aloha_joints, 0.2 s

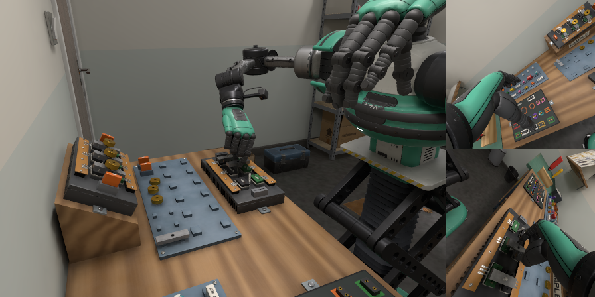R joints 96 67 -92 121 104 -52 -44, 430 -125 69, 17 1 -98, 2 100 1, 5, tips 15 32 124, 16 59 125, 7 44 63, -10 42 56, -22 42 51. L joints 127 71 -79 121 90 -95 50, 432 243 319, 0 0 -100, -100 0 0, 96, tips 15 12 123, 21 -106 124, 4 -106 125, -13 -107 122, -28 -104 102. Torso joints 223. Base. Camera 736 500 387, -36 -85 -38, -92 39 0
[2.223, 1.244, -1.370, 2.119, 1.566, -1.651, 0.871, 1.00, 0.015, 0.012, 0.123, 0.021, -0.106, 0.124, 0.004, -0.106, 0.125, -0.013, -0.107, 0.122, -0.028, -0.104, 0.102, 1.671, 1.174, -1.600, 2.118, 1.817, -0.899, -0.774, 0.05, 0.015, 0.032, 0.124, 0.016, 0.059, 0.125, 0.007, 0.044, 0.063, -0.010, 0.042, 0.056, -0.022, 0.042, 0.051, 0.223, 0.000, 0.000, 0.000]

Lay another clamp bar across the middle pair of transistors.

[2.223, 1.244, -1.370, 2.119, 1.566, -1.650, 0.871, 1.00, 0.015, 0.012, 0.123, 0.021, -0.106, 0.124, 0.004, -0.106, 0.125, -0.013, -0.107, 0.122, -0.028, -0.104, 0.102, 1.656, 1.173, -1.606, 2.116, 1.805, -0.886, -0.780, 0.00, 0.016, 0.043, 0.121, 0.018, 0.048, 0.121, 0.007, 0.044, 0.063, -0.010, 0.042, 0.056, -0.021, 0.042, 0.052, 0.223, 0.000, 0.000, 0.000]
